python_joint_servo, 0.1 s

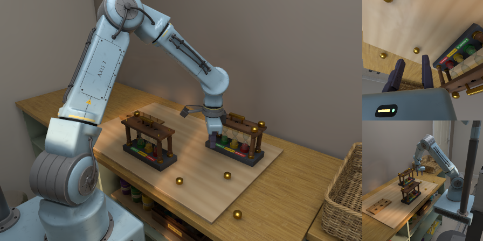R joints -22 36 -44 111 19 55 -7, 518 -78 154, 0 1 -100, 74 67 0, 38. Torso joints 571. Base. Camera -135 -514 614, 67 59 -45, 65 -76 -1
arm.servo_j([-0.381, 0.620, -0.760, 1.945, 0.338, 0.952, -0.126])
arm.gripper.move(0.038)
torso.move(0.571)
base.move(0.000, 0.000, 0.000)

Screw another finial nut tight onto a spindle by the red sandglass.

arm.servo_j([-0.185, 0.650, -0.573, 1.927, 0.304, 0.842, -0.521])
